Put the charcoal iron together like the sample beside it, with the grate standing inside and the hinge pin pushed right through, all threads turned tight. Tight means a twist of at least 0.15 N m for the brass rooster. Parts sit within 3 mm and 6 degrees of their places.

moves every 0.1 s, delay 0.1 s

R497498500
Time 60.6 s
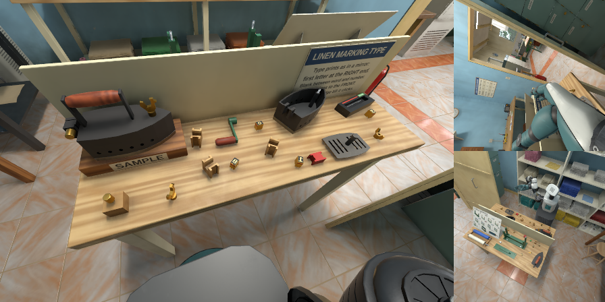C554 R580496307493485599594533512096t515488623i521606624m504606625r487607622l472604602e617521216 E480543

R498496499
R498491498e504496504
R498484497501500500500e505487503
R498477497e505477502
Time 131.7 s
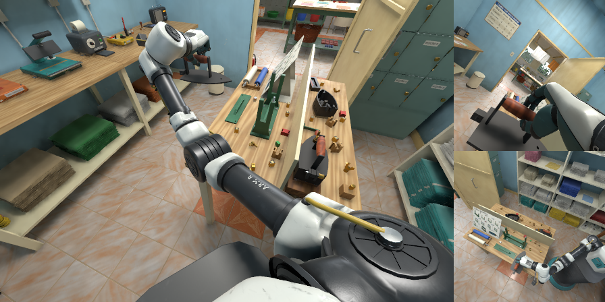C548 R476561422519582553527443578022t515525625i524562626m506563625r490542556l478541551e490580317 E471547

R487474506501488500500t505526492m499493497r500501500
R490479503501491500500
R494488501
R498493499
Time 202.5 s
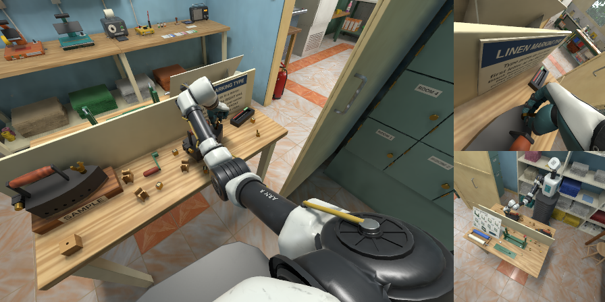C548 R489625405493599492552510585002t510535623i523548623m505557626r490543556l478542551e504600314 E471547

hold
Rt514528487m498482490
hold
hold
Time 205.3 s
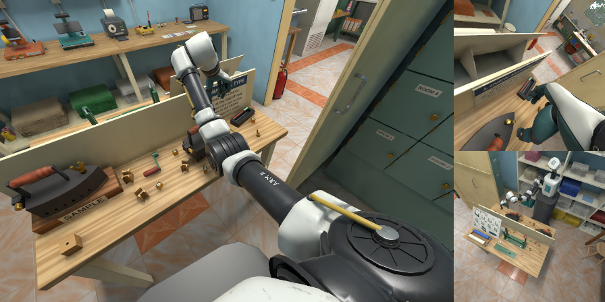C548 R491595407493599492552510584060t515509624i524584625m507585625r490540566l479539559e501584323 E471547

hold
hold
hold
R500499498
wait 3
Ri500501500m500499500
Rt500495500i498507501m499488496
Rt500487500i495512501m498470481
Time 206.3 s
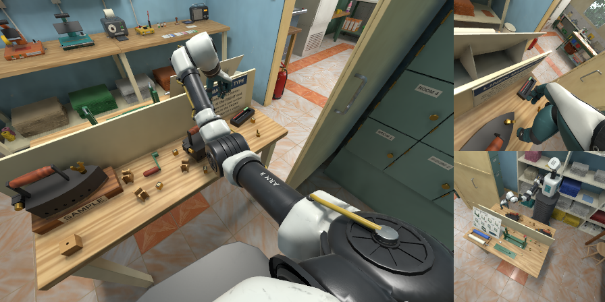C548 R491595407493599492552510584060t515509624i524584625m507585625r490540566l479539559e502584323 E471547

Rt500483499i494517499m499465463
Rt500484498i494514497m501474461
Ri496508498m501489473
hold
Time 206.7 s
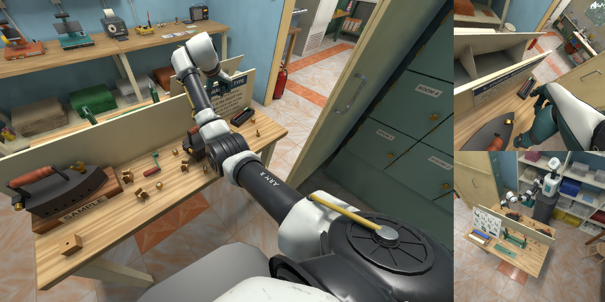C548 R491595407493599492552510584067t515492624i517602625m505547590r490540566l479539559e502584323 E471547

Rm500499493
Rm500500495
hold
hold
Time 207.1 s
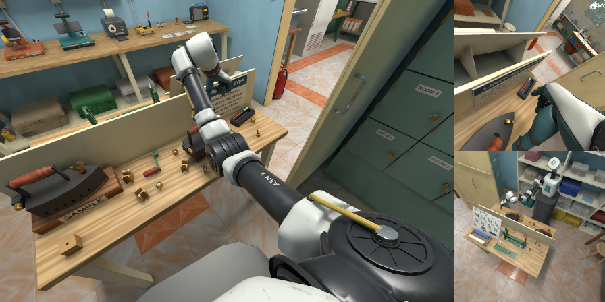C548 R491595407493599492552510584071t515488623i515606624m506544575r490540566l479539559e502584323 E471547

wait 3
R498500498501497501500t500506502i500497501
R497503497502493501500t500518502i500489502
R496506496504489502500i500489501
R496506496505486502500i500487500
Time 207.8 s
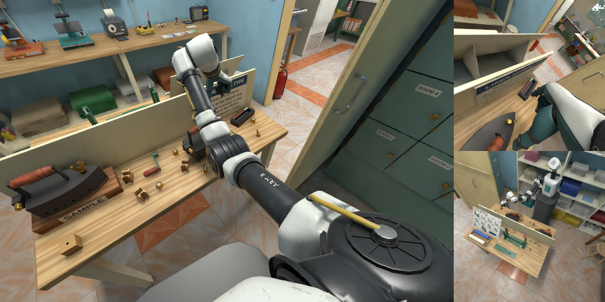C548 R491596407492599493549510587062t515495624i515601625m506544574r490540566l479539559e502586322 E471547

R495506493506484503500t500509500i500489500
R495505491508483504500t500511500i500488500
R495504489509483504500t500512500i500488500
R495503488509483503500t500509500i500488500
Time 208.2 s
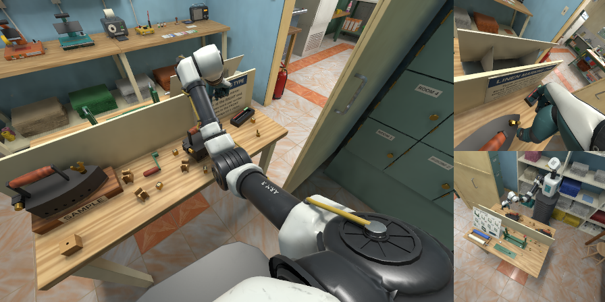C548 R489599405489599499529504596038t515511625i515585626m506544574r490540566l479539559e505595318 E471547

R495504487509483503500t500508500i500488500
R494505487508483503500t500509500i500489500
R494506486508483503500t500503500i499495500
R493505486509483503500t500505500i499496500
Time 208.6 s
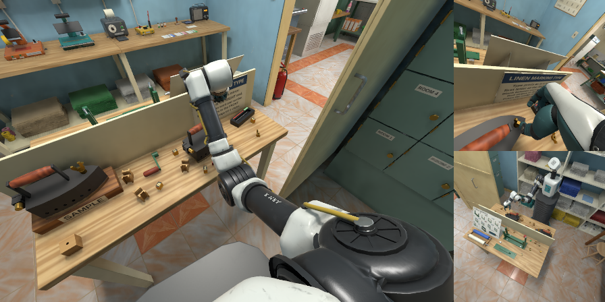C548 R486602401484598509505492600019t515522625i515570626m506544574r490540566l479539559e509606312 E471547

R493506485509483503500t501506498i501493498
R493506484509484503500t500502499i500498499
R493507482510484503500t500501500i500501500
R494507481510484502500
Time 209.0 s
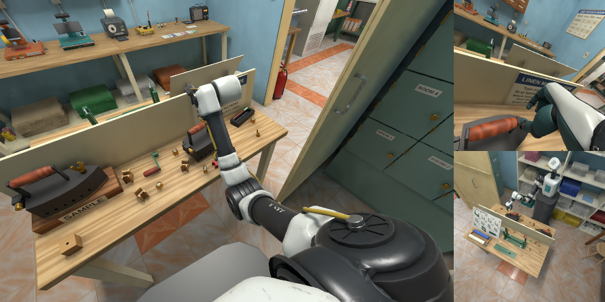C548 R483605396478596516482480596010t515528624i516564624m506544574r490540566l479539559e515614306 E471547

R494506480510484503500
R494505479511484503500
R494506476512484504500
R495505473512485504500
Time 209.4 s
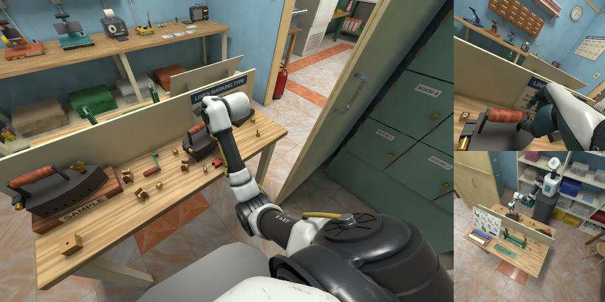C548 R480608388469592526461463584012t515527625i515566625m506544574r490540566l479539559e525624295 E471547

R495506470512486505500
R495506469512486505500
R495510467512486505500
R495513467512486505500
